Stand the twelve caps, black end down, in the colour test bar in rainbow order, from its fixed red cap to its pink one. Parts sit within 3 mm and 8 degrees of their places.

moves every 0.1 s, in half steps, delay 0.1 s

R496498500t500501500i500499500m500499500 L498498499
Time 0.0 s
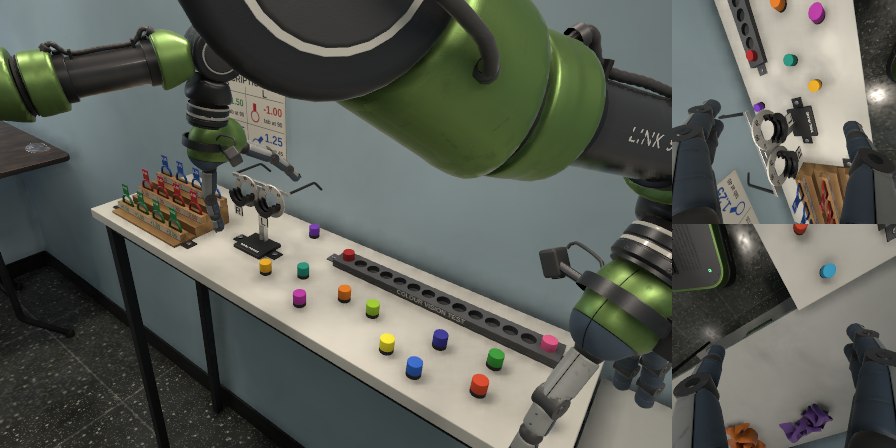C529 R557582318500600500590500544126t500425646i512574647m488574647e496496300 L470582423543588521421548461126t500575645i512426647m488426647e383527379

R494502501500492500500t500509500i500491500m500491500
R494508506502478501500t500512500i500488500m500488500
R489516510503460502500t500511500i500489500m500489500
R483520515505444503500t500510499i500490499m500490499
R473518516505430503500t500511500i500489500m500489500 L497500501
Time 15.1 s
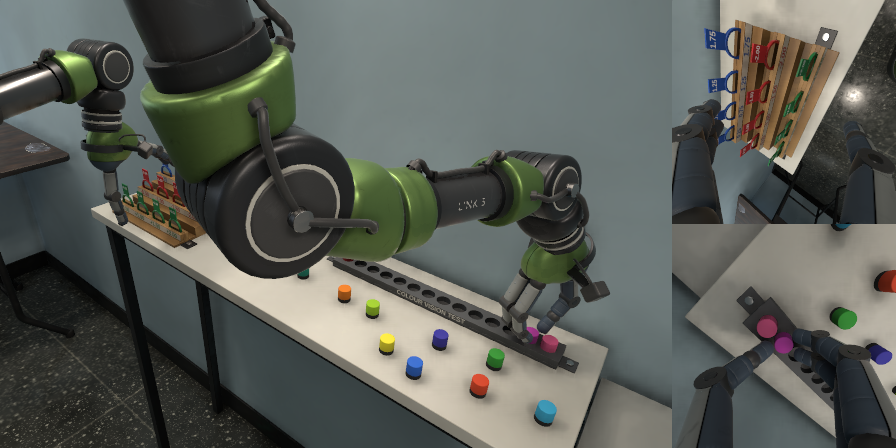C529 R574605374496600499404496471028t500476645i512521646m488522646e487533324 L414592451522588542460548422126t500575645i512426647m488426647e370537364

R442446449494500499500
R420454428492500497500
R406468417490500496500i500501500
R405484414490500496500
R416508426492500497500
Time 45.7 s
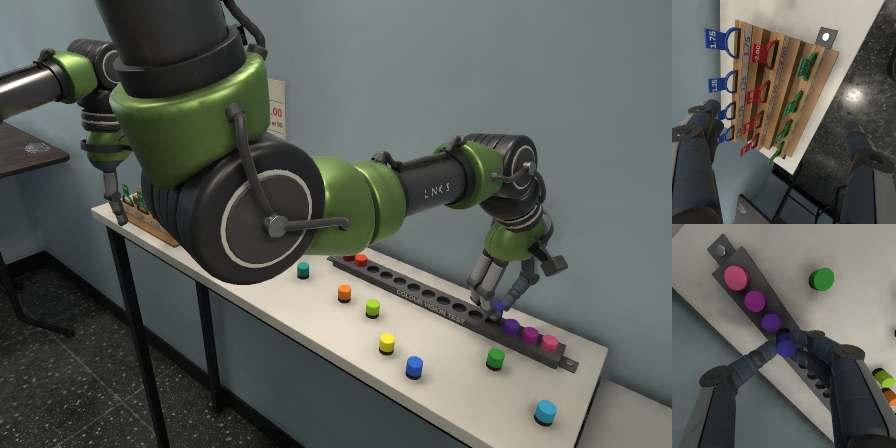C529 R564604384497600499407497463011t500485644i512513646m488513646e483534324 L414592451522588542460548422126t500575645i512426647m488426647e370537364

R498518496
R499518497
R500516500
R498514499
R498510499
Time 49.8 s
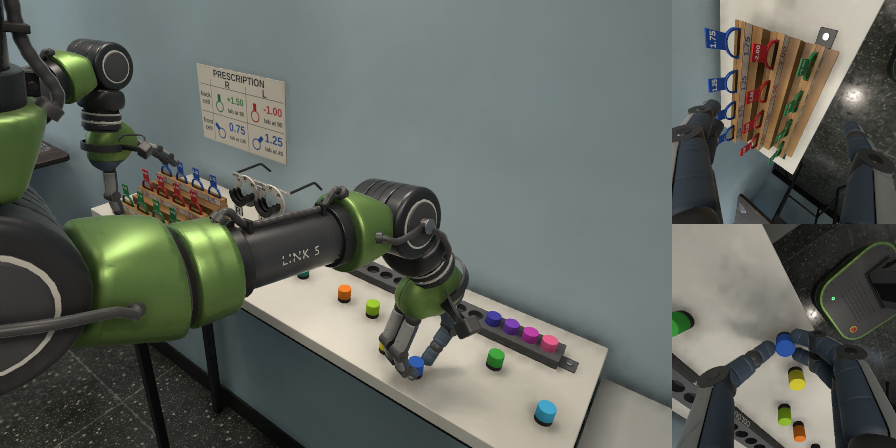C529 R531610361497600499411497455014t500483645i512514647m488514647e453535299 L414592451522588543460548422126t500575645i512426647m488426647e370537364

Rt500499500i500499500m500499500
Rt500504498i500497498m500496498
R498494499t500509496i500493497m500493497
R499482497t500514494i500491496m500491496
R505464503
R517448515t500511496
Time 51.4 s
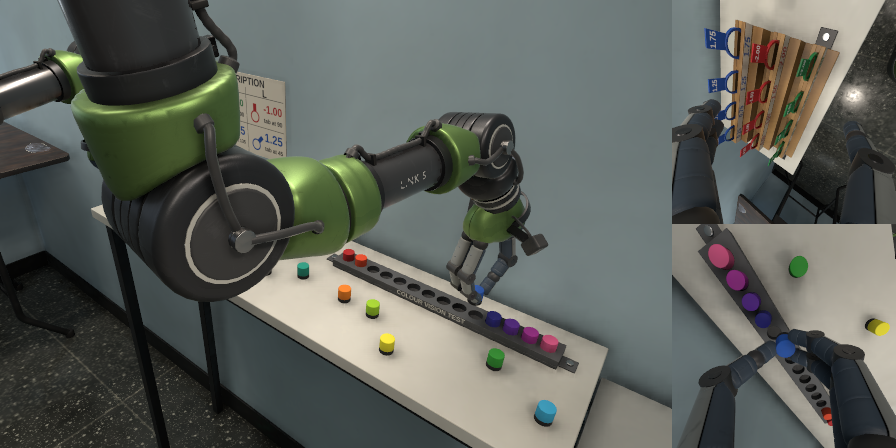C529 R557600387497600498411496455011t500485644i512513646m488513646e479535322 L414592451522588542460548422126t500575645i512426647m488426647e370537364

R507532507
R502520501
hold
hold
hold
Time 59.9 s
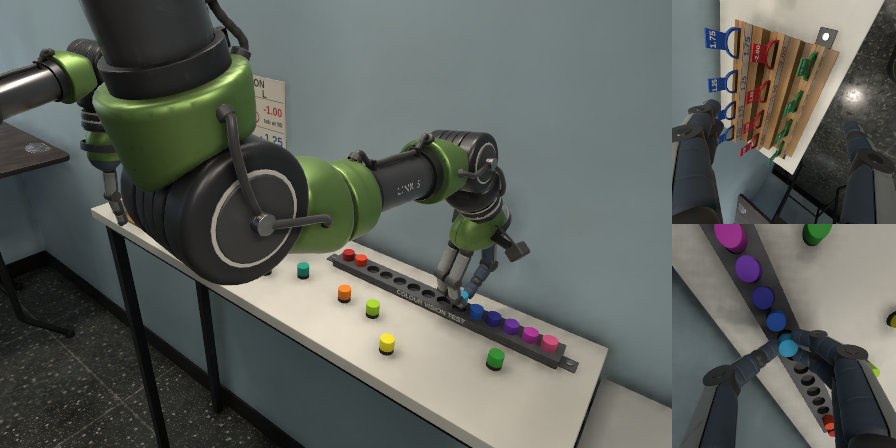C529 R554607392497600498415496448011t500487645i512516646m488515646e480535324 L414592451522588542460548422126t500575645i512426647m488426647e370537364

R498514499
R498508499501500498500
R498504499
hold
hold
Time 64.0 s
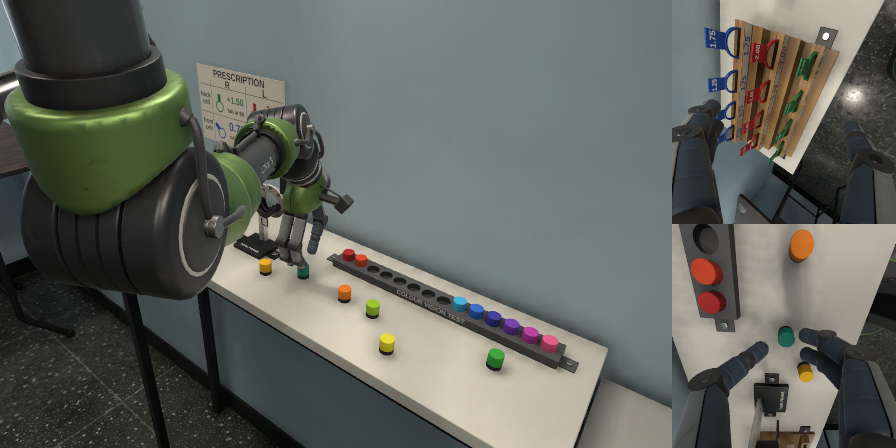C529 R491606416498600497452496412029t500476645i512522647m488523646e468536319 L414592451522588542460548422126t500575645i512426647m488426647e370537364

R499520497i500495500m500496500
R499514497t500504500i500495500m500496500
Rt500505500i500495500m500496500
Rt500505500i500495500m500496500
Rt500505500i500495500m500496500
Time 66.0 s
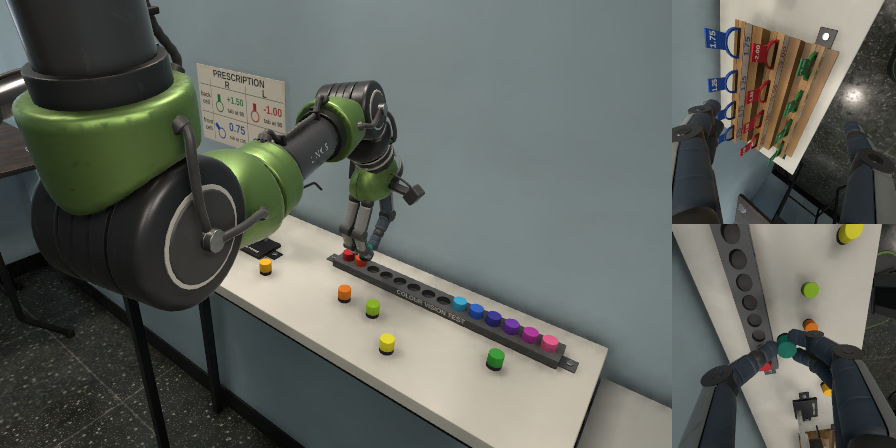C529 R523594405497600497429496429011t500486644i512512646m488515646e470536318 L414592451522588542460548422126t500575645i512426647m488426647e370537364

R630496452499534497500
R619508454499532497500
R599524463499526497500
R572542472500520500500
R545552481
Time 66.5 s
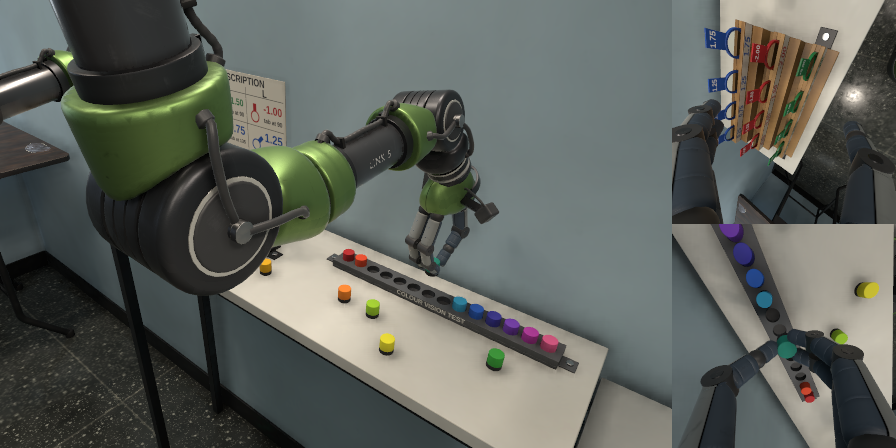C529 R546597397496600498416496445011t500486644i512512646m488515646e476535323 L414592451522588542460548422126t500575645i512426647m488426647e370537364

R521550489500506500500
R508538495
R501522498
hold
hold
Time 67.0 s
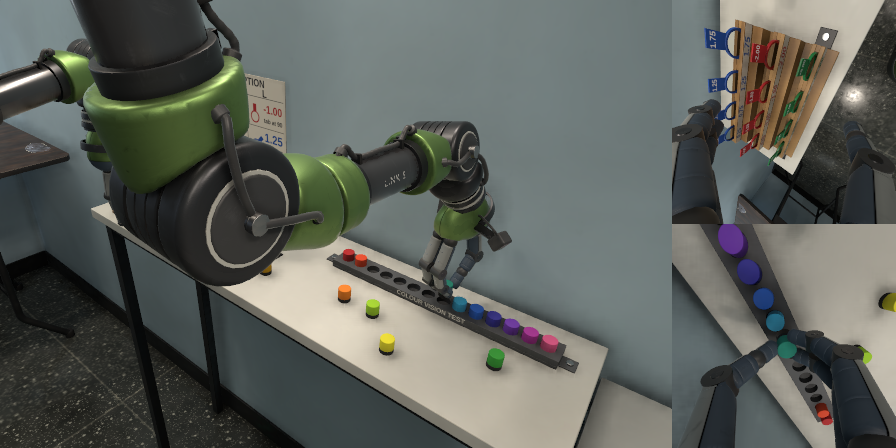C529 R548604396496600498415496448011t500486644i512512646m488515646e478535324 L414592451522588543460548422126t500575645i512426647m488426647e370537364

R498498499t500510496m500489496
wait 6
R497504498
R497512498
R497518498
R498520499
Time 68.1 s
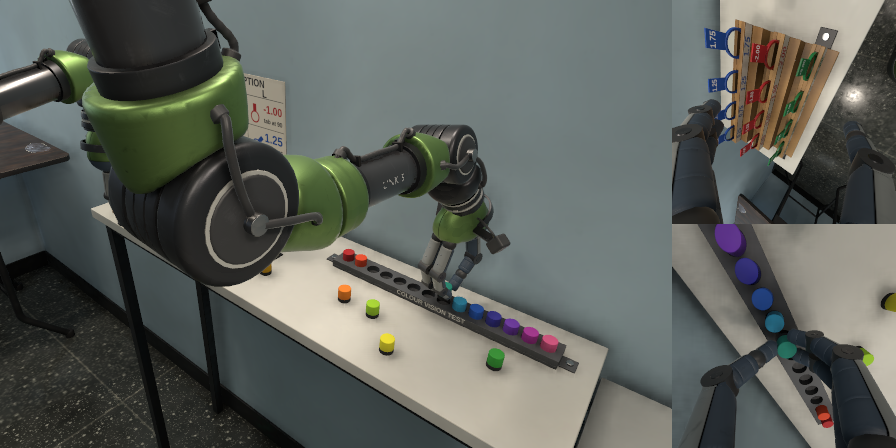C529 R548606396496600498415496448011t500486644i512512646m488515646e478535324 L414592451522588543460548422126t500575645i512426647m488426647e370537364

R498518499
R499514497
R499510497
hold
hold
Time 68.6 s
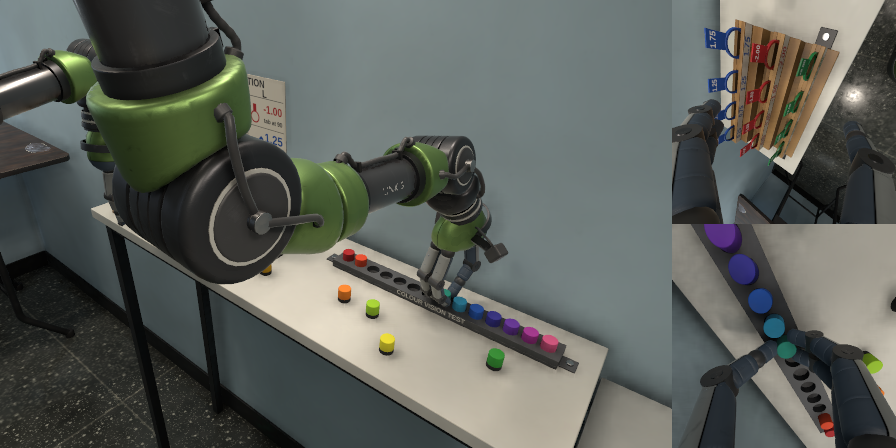C529 R548609396496600498415496448011t500486645i512512646m488515646e479535325 L414592451522588542460548422126t500575645i512426647m488426647e370537364

hold
R498498499501502498500t500508497i500493497m500492497
Rt500503499i500498499m500497499
Rt500499500i500501500m500501500
R499496497500502500500t500498500i500502500m500502500
R499482497t500497500i500503500m500503500
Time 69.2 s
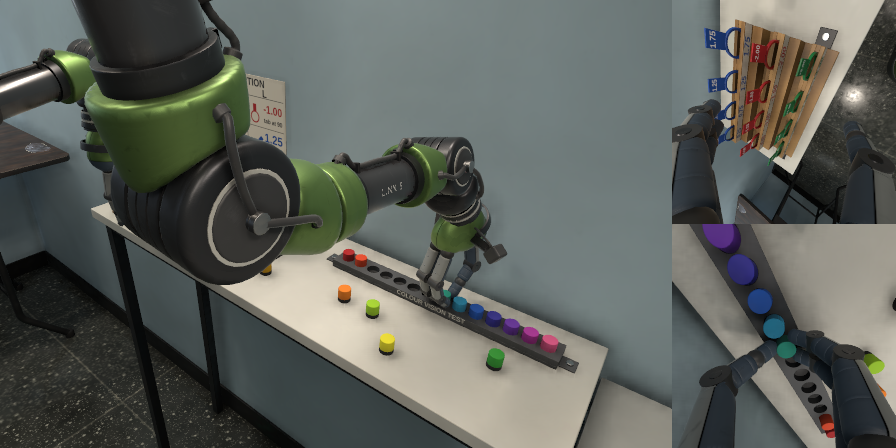C529 R548609396497600499414497448014t500484645i512513646m488516646e478535324 L414592451522588543460548422126t500575645i512426647m488426647e370537364

R501464491500500500500t500496500i500504500m500504500
R508448476500504500500t500490500i500513500m500511500
R516442451500508500500i500511500m500508500
R528444421500518500500
R536454393500526500500
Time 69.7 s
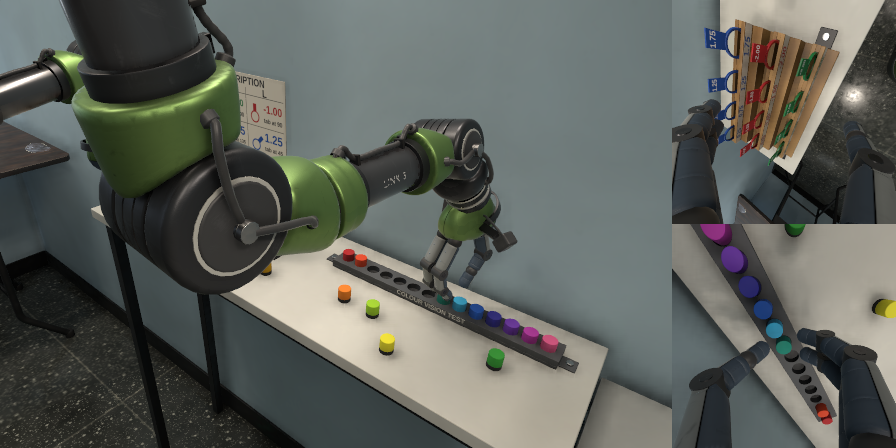C529 R550601392497600499413497451033t500475645i512524646m488525646e477535322 L414592451522588542460548422126t500575645i512426647m488426647e370537364

R542472380498530499500
R542488380498530499500
R536512397498524499500
R528530421498518499500
R516540451498512499500
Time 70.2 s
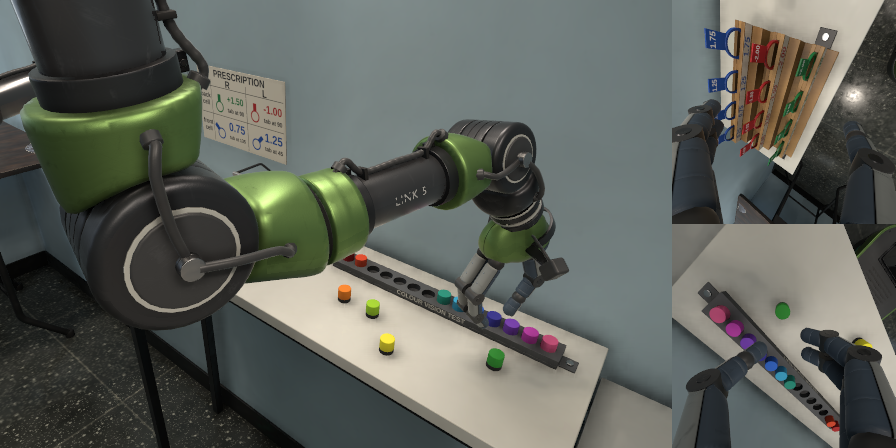C529 R558598368497600499405497469036t500473645i512526646m488526646e472536315 L414592451522588543460548422126t500575645i512426647m488426647e370537364

R507540474
R501528491
hold
R498504499
hold
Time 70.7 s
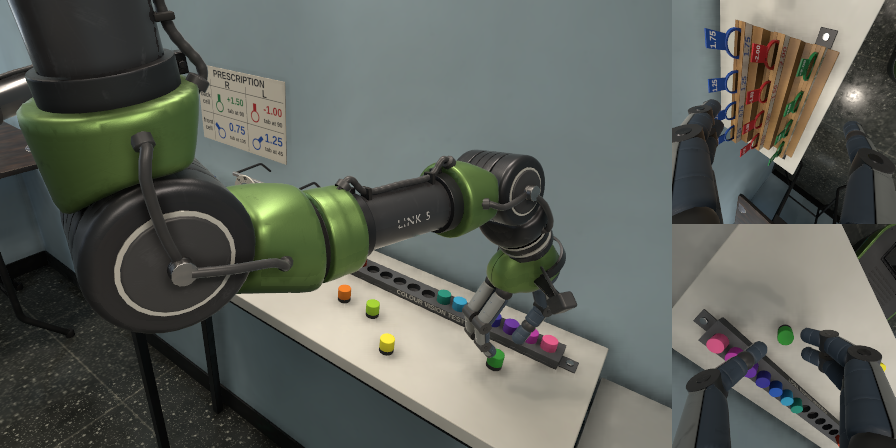C529 R560604365497600499404497472036t500473645i512526646m488526646e472536315 L414592451522588543460548422126t500575645i512426647m488426647e370537364

hold
R499512497t500504500i500496500m500496500
R499524497502500501500
R499532497i500496500m500496500
R498528499t500504500i500496500m500496500
R500520500i500496500m500496500
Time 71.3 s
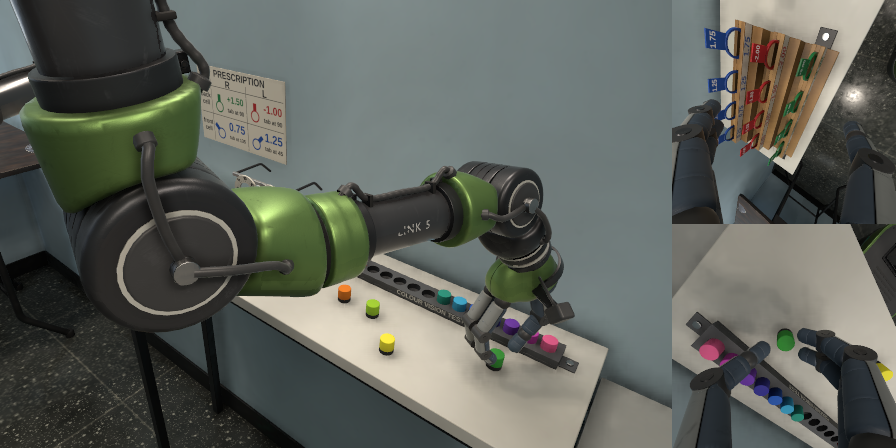C529 R560608365497600499404496472028t500477645i512522646m488522646e472536315 L414592451522588542460548422126t500575645i512426647m488426647e370537364

R498514499t500504500i500496500m500496500
Rt500503500i500496500m500496500
Rt500503500i500496500m500496500
Rt500503500i500496500m500496500
Rt500503500i500496500m500496500
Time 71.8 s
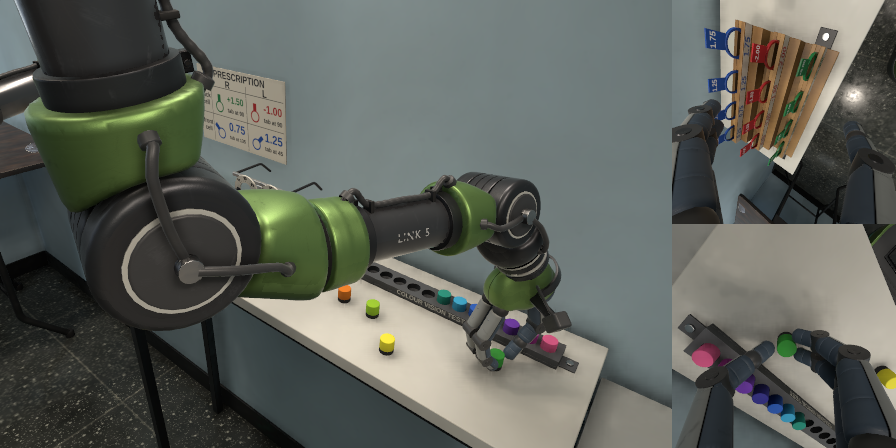C529 R560610365497600499404497472017t500482645i512516646m488516646e473536315 L414592451522588543460548422126t500575645i512426647m488426647e370537364

Rt500503500i500496500m500496500
Rt500499500i500496500m500496500
Rt500490500i500512500m500512500
Rt500487501i500516500m500515500
Rt500489501
Rt500496500i500506500m500506500
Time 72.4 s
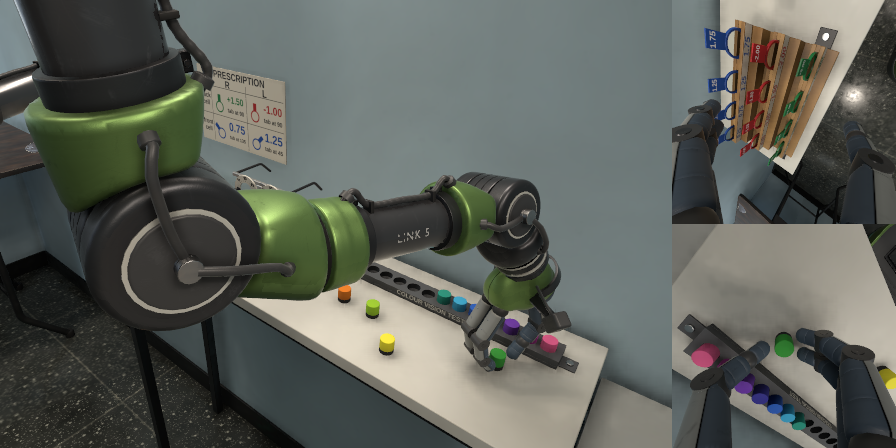C529 R560610365497600499404497472037t500472646i512526647m488526647e473536315 L414592451522588543460548422126t500575645i512426647m488426647e370537364

Ri500500499m500501500
Rt500502500i500498500m500498500
R498490499
R498478499t500501500
R498464499
R498454499
R498460499
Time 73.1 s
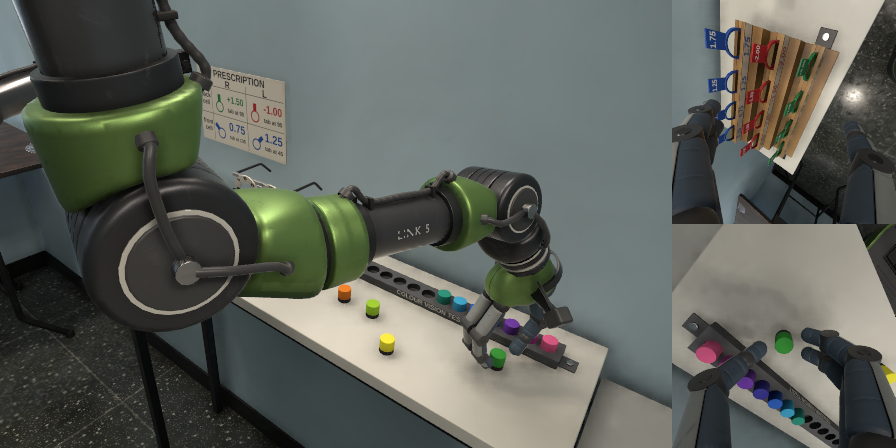C529 R560607365497600500404497472036t500473646i512526647m488526647e472536315 L414592451522588543460548422126t500575645i512426647m488426647e370537364

R498478499
R499496497498500499500
R499506497
hold
hold
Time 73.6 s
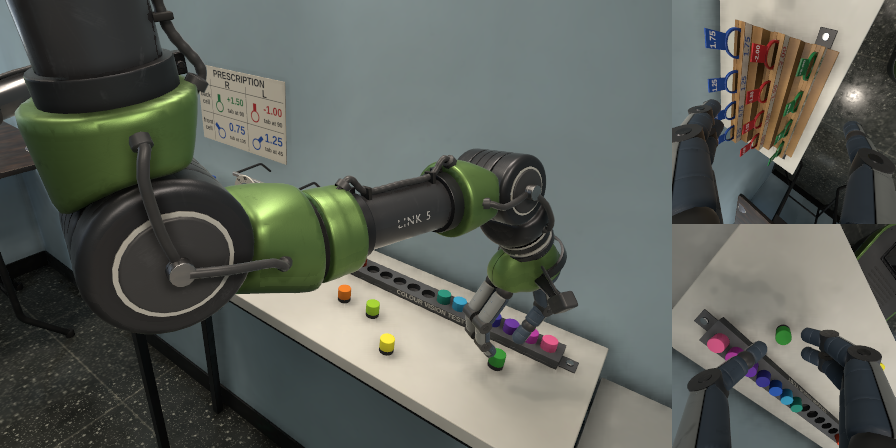C529 R560604365497600499404497472036t500473646i512526647m488526647e472536315 L414592451522588543460548422126t500575645i512426647m488426647e370537364

hold
hold
R500512500t500505500i500495500m500495500
R502524501502500501500
R503530502t500505500i500495500m500495500
R502528501t500505500i500495500m500495500
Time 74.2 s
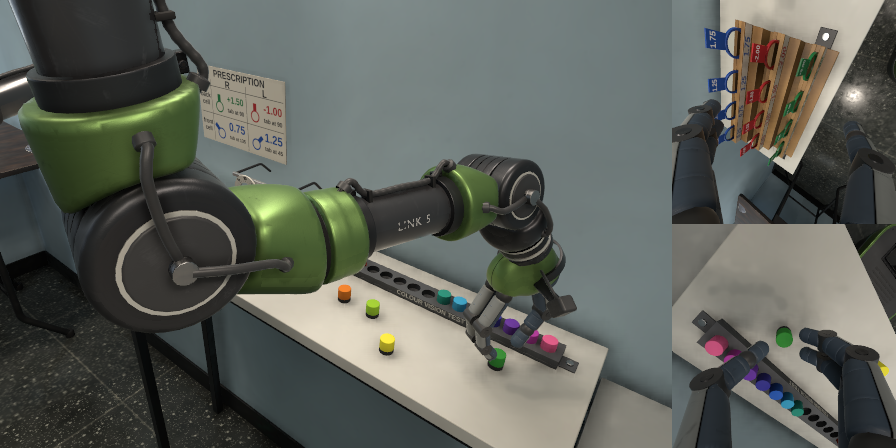C529 R560606365497600499404497472028t500477646i512523647m488522647e473536315 L414592451522588543460548422126t500575645i512426647m488426647e370537364

R500520500t500505500i500495500m500495500
R498514499t500505500i500495500m500495500
Rt500505500i500495500m500495500
Rt500505500i500495500m500495500
Rt500505500i500495500m500495500
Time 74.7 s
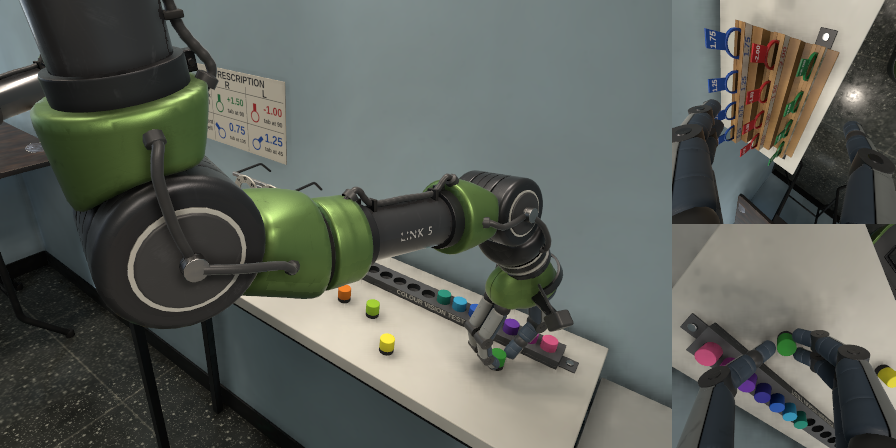C529 R560610365496600499404496472015t500484646i512516647m488515647e474536316 L414592451522588543460548422126t500575645i512426647m488426647e370537364

Rt500501500i500499500m500499500
Rt500505497i500496498m500496498
Rt500510496i500492497m500492497
R498492499t500513494i500490496m500490496
R498480499
R494462506500498500500t500512495i500490496m500490496
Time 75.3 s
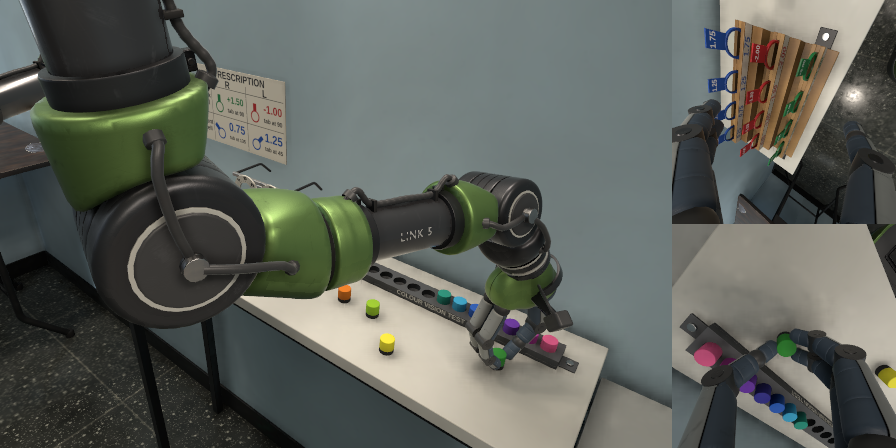C529 R560610366496600499404496472011t500486645i512515647m488514647e473536315 L414592451522588542460548422126t500575645i512426647m488426647e370537364

R487446520500494500500
R476438546500486500500
R461442577500476500500
R448452602500470500500
R440464618500466500500
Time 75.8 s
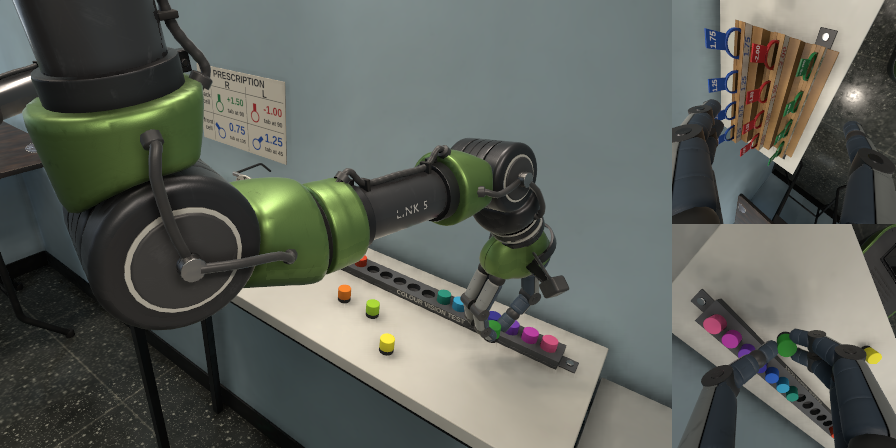C529 R556600374497600499407497464011t500486645i512514646m488514646e473536316 L414592451522588543460548422126t500575645i512426647m488426647e370537364

R437478619500466500500
R440492611500468500500
R449510593502472501500
R461526573502478501500
R473538547502486501500
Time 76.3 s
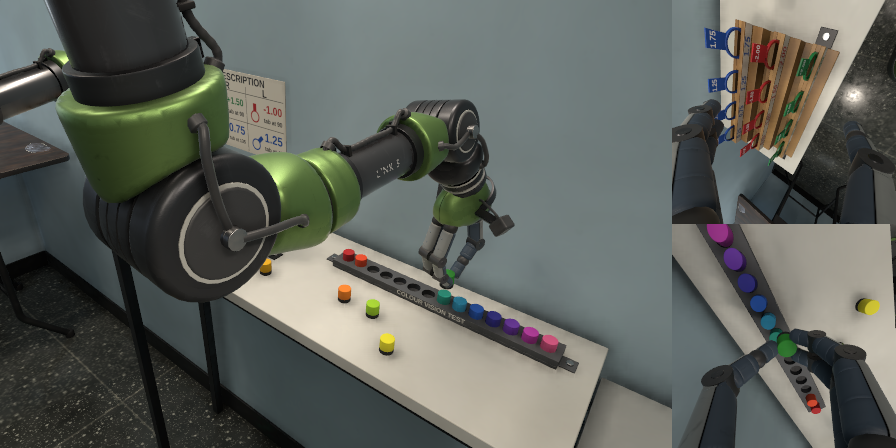C529 R545597396497600498417496444011t500486645i512514646m488514646e476536322 L414592451522588542460548422126t500575645i512426647m488426647e370537364

R487542525
R493536507
hold
hold
hold
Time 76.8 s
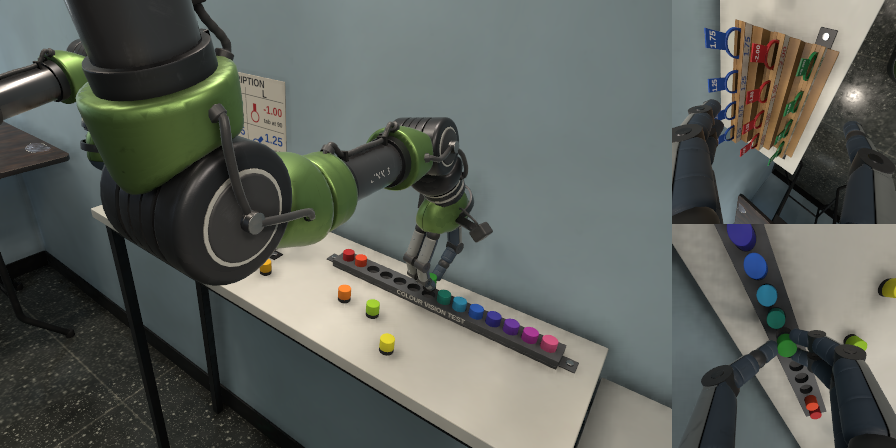C529 R543604401497600498420496441011t500486645i512514646m488514646e477535324 L414592451522588543460548422126t500575645i512426647m488426647e370537364

hold
R500506500
R500514500
R501518498
R501518498
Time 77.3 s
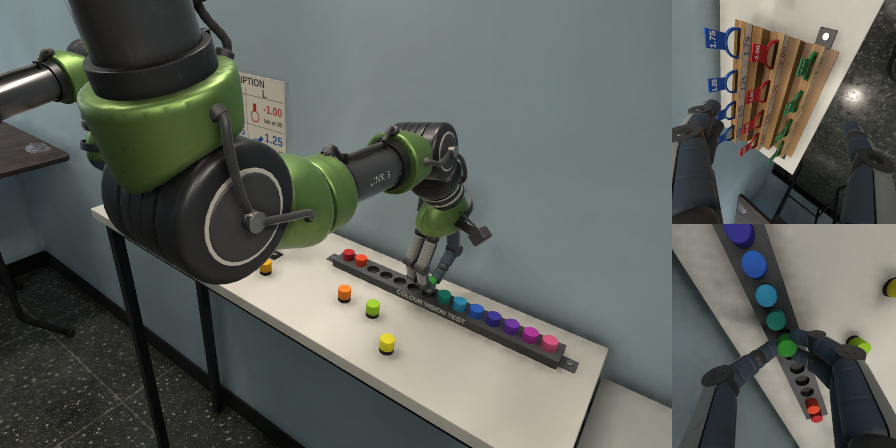C529 R543606401497600498420497441011t500486645i512514646m488514646e477535324 L414592451522588542460548422126t500575645i512426647m488426647e370537364

R499516497
R498514499
hold
hold
hold
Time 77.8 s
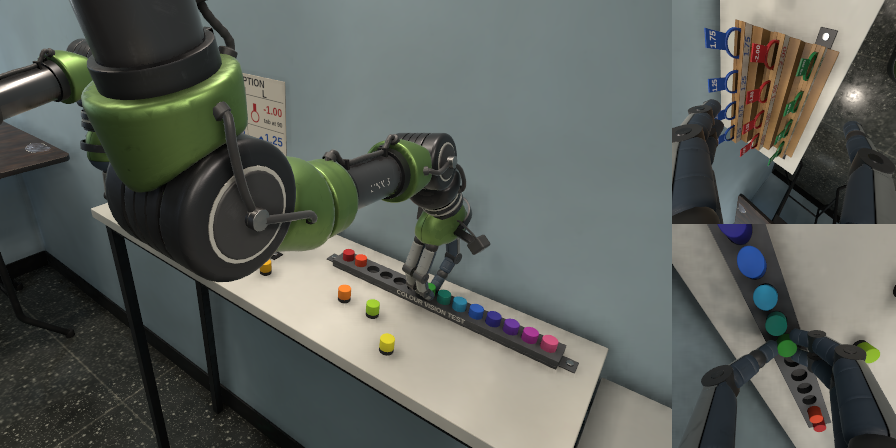C529 R543609401497600498420497441011t500486645i512514646m488514646e477535325 L414592451522588543460548422126t500575645i512426647m488426647e370537364

R499500497500498500500t500508497i500492497m500492497
Rt500503499i500497499m500497499
R499500497500496500500t500499500i500501500m500501500
R498498499t500498500i500502500m500502500
R498484499500500500500t500496500i500503500m500503500
R495470497500502500500t500496500i500504500m500504500
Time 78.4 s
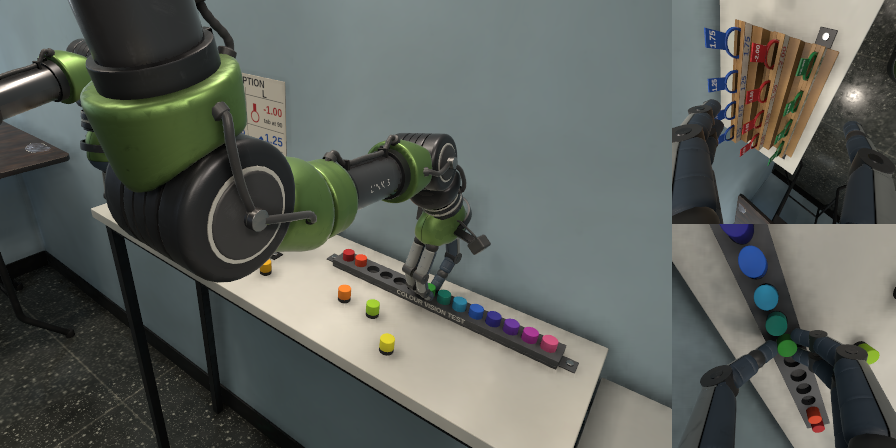C529 R543609401497600498421497439014t500485645i512516647m488516647e477535325 L414592451522588542460548422126t500575645i512426647m488426647e370537364

R484452492t500489501i500511500m500511500
R466446486500498500500i500509500m500509500
R439446473500494500500i500506500
R416454464500492500500t500497500
R403470458500490500500
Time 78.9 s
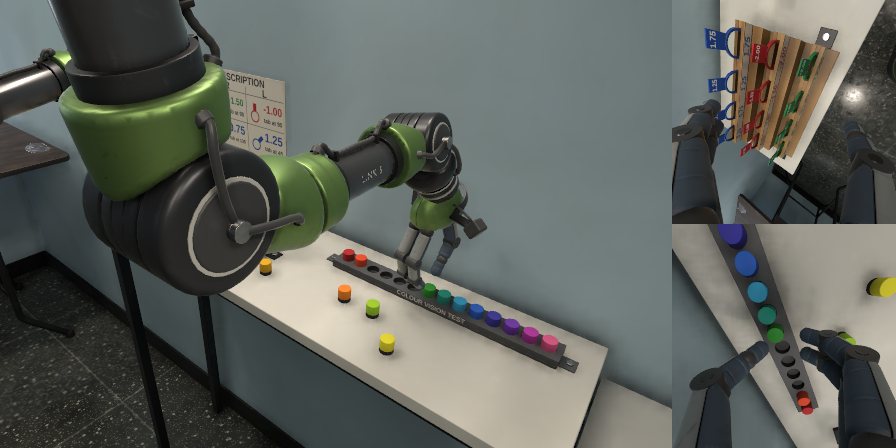C529 R537600398497600498421497439035t500474646i512526647m488526647e472536318 L414592451522588542460548422126t500575645i512426647m488426647e369537364

R405488459500490500500
R421512467500492500500
R440528474499494502500
R465538485499496502500
R482538491
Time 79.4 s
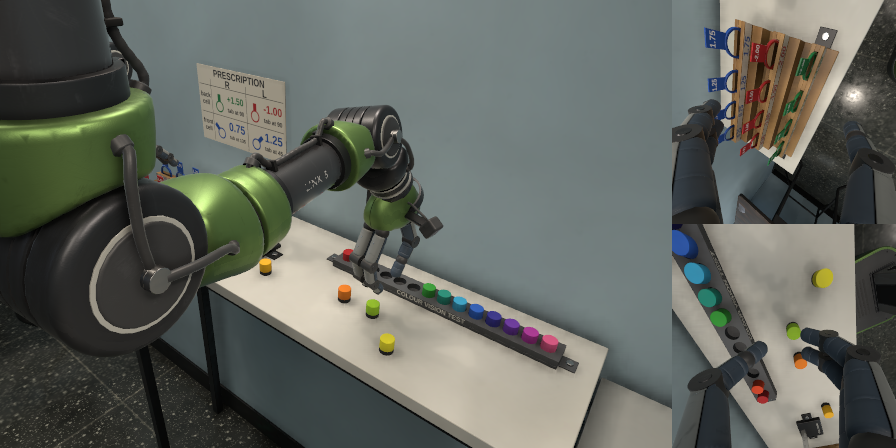C529 R521600392498600498425497434036t500473646i512526647m488526647e464537307 L414592451522588543460548422126t500575645i512426647m488426647e370537364

R495526497
hold
hold
hold
hold
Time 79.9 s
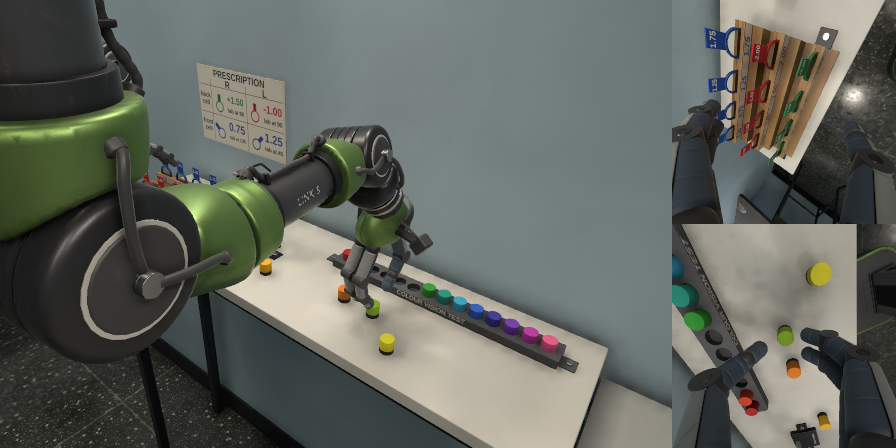C529 R519604391497600498425496434036t500473646i512526647m488526647e464537307 L414592451522588543460548422126t500575645i512426647m488426647e370537364

R499510497t500505500i500495500m500495500
R501522498
R501530498501500498500t500505500i500495500m500495500
R500528500t500505500i500495500m500495500
R498520499t500505500i500495500m500495500
R498514499t500505500i500495500m500495500
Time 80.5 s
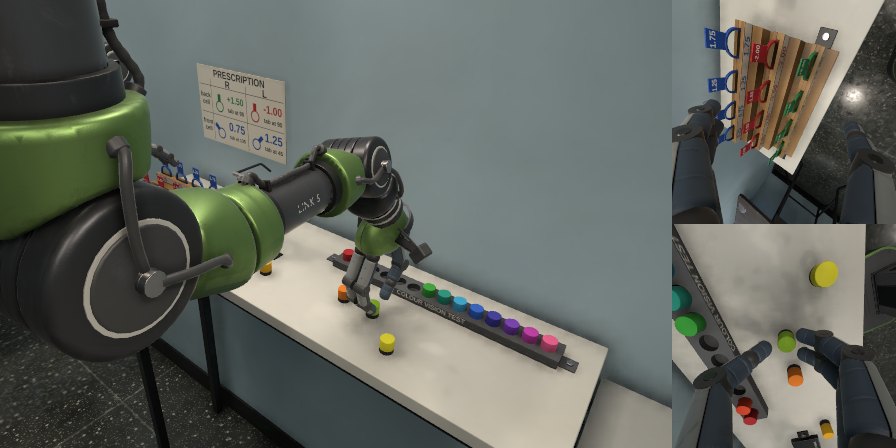C529 R520609391498600498425497434023t500480646i512520647m488520647e464537308 L414592451522588542460548422126t500575645i512426647m488426647e370537364

Rt500505500i500495500m500494500
Rt500505500i500495500m500494500
Rt500505500i500495500m500494500
Rt500502499i500498499m500498499
Rt500507497i500495498m500495498
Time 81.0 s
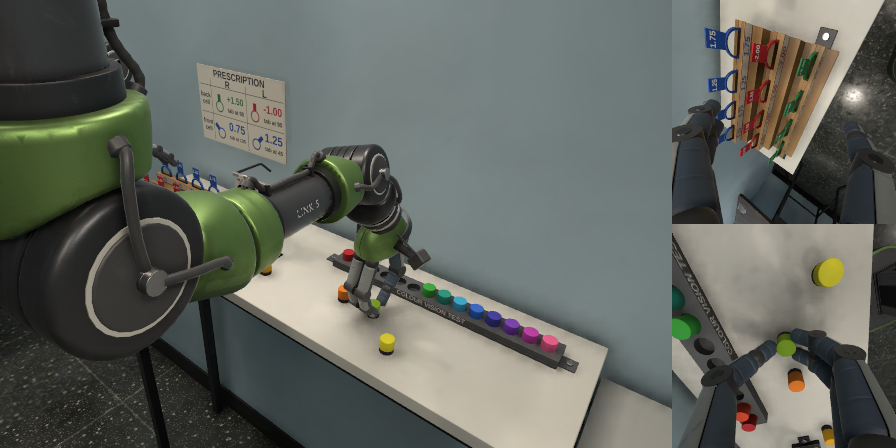C529 R520610391498600498425497434013t500484646i512515647m488515648e464537308 L414592451522588543460548422126t500575645i512426647m488426647e370537364

Rt500512495i500491496m500491496
Rt500513494i500490496m500490496
R498498499t500513495i500490496m500489496
R498488499i500490496
R500474500
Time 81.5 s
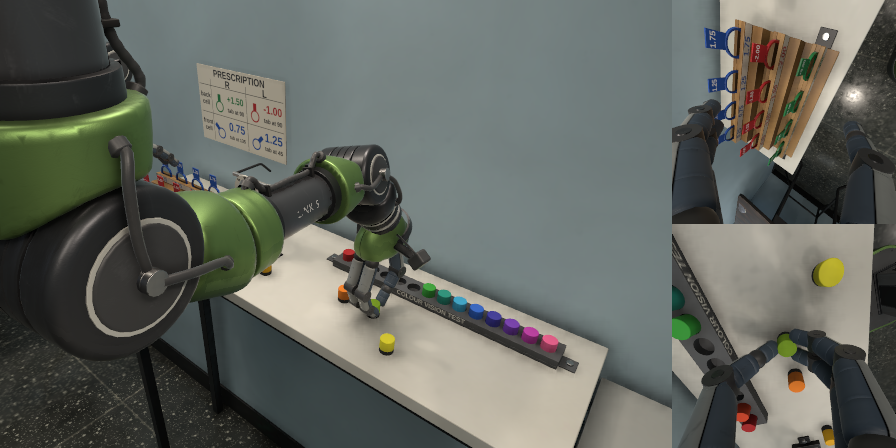C529 R520610391498600498425497434011t500486645i512514646m488514647e464537308 L414592451522588542460548422126t500575645i512426647m488426647e370537364

R508454505
R523442517500502500500
R545438533500506500500
R566444549500510500500
R575462557500512500500
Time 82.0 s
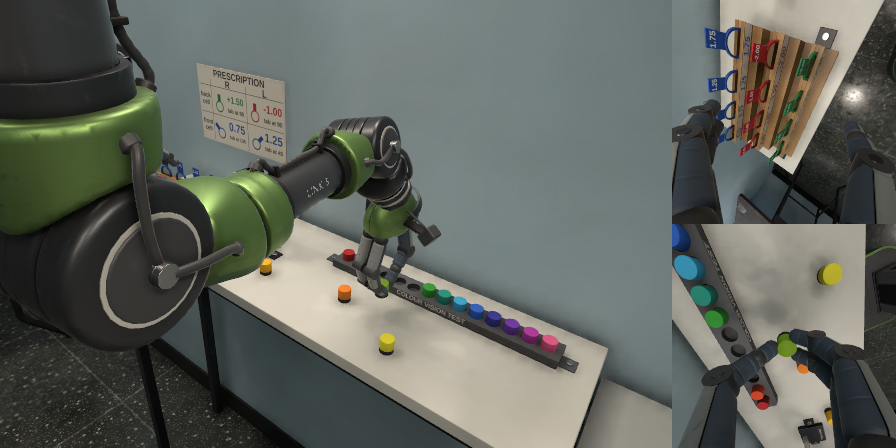C529 R525600396498600498424497435011t500486645i512514646m488514647e467537312 L414592451522588543460548422126t500575645i512426647m488426647e370537364

R575484557500512500500
R559508544
R543526529500506500500
R524536515
R510534506
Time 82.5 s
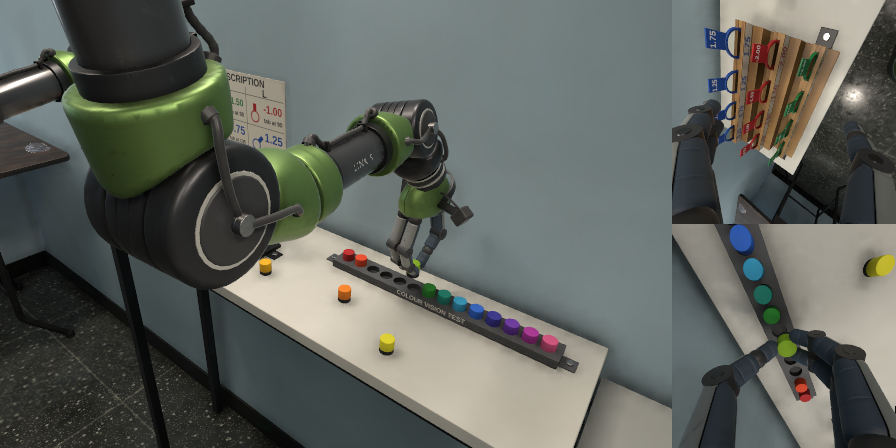C529 R537601404497600498420497440011t500486645i512514646m488514647e476535324 L414592451522588542460548422126t500575645i512426647m488426647e369537364

R502524501
R498512499
hold
R498500499
hold
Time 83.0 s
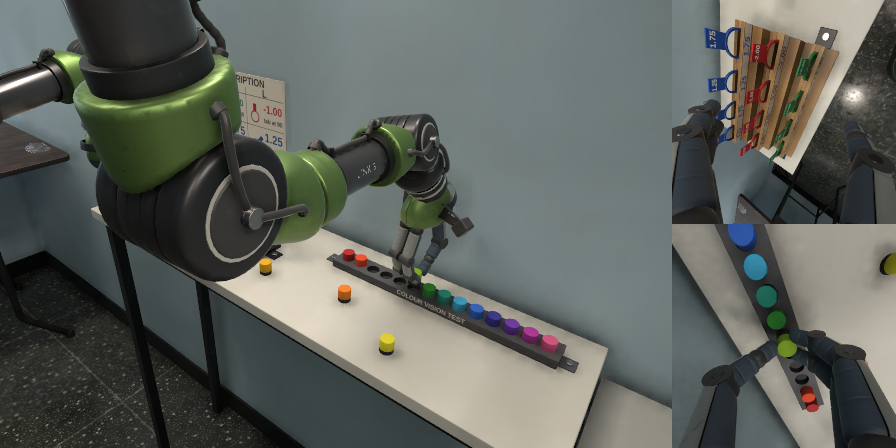C529 R538604405497600498420497440011t500486645i512514646m488514647e476535325 L414592451522588542460548422126t500575645i512426647m488426647e370537364

hold
R498504499
R500512500
R500518500
R501520498
R499518497
R499514497
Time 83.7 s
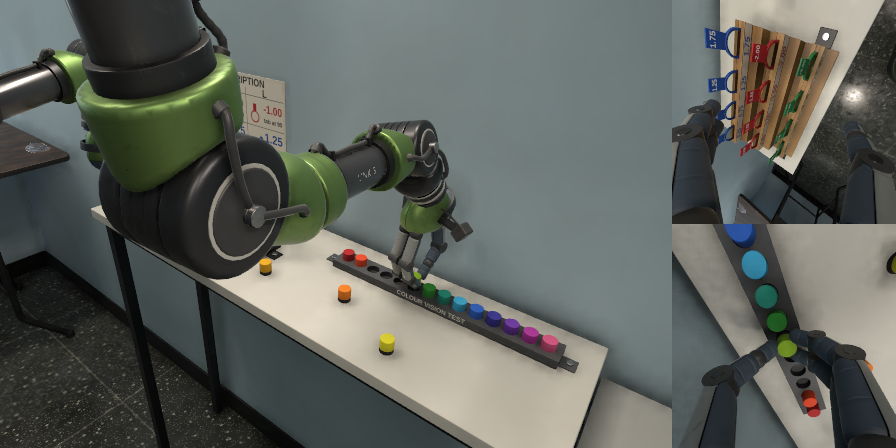C529 R538607405497600498420497440011t500486645i512514646m488514647e476535326 L414592451522588542460548422126t500575645i512426647m488426647e370537364

hold
R498504499
hold
Rt500511495m500488495
hold
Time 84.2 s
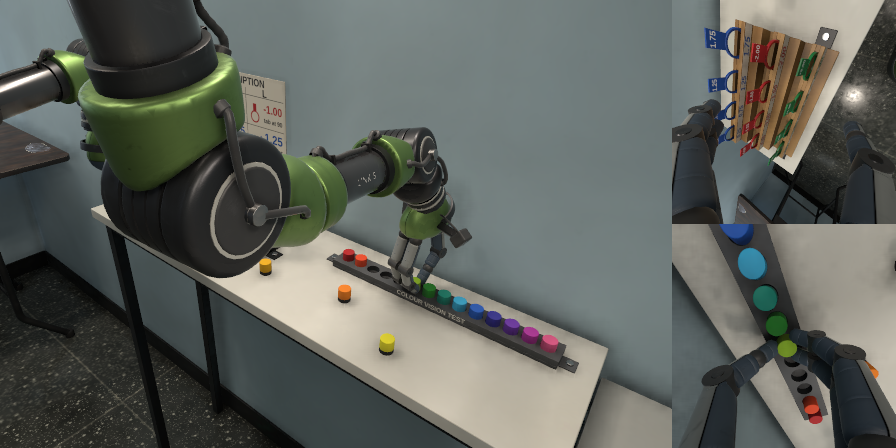C529 R538609405497600498420497440011t500486645i512514646m488514647e477535326 L414592451522588543460548422126t500575645i512426647m488426647e370537364

hold
hold
Rt500508497i500492498m500491497
R499500497500502500500t500503499i500497499m500497499
Rt500499500i500501500m500501500
R499496497t500498500i500502500m500502500
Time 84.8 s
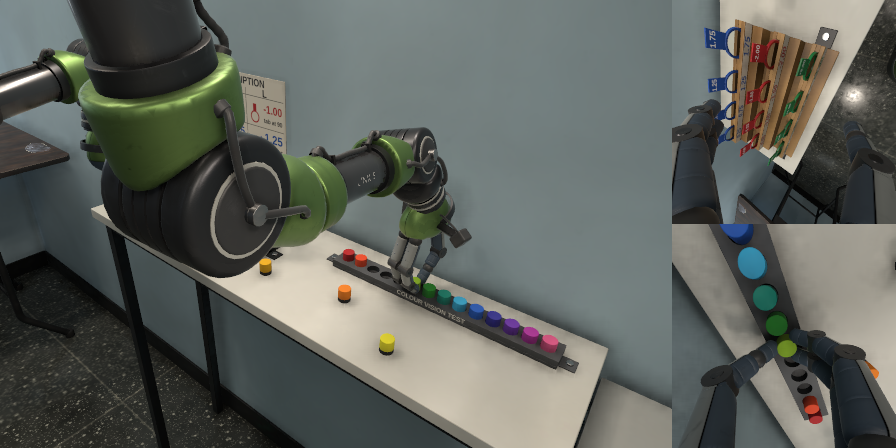C529 R538609405497600498420497441012t500486645i512514647m488515647e477535326 L414592451522588543460548422126t500575645i512426647m488426647e370537364

R498482496t500497500i500503500m500503500
R495464492500498500500t500496500i500504500m500504500
R486448473500500500500t500489500i500511499m500511499
R476440447500502500500i500509500m500509500
R462446414500506500500
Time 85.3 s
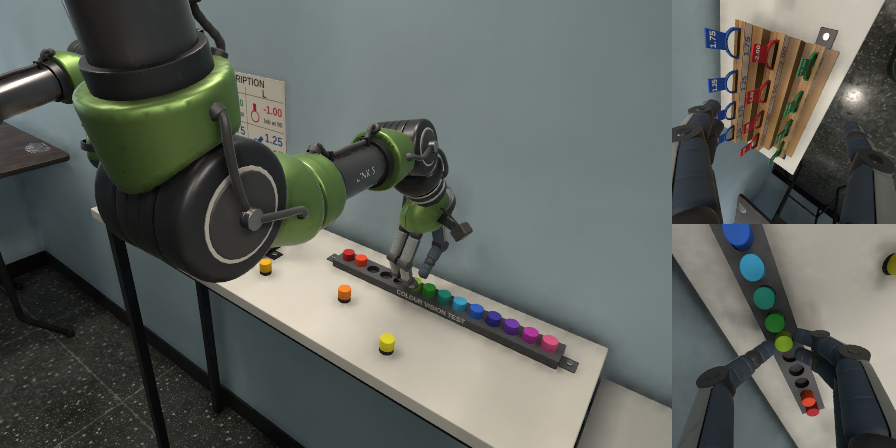C529 R537605404498600498420497441022t500480645i512519647m488520647e475535324 L414592451522588542460548422126t500575645i512426647m488426647e370537364

R451456389500508500500
R445472373500510500500t500499501
R445488373500510500500
R451510389499508502500
R463528413499506502500
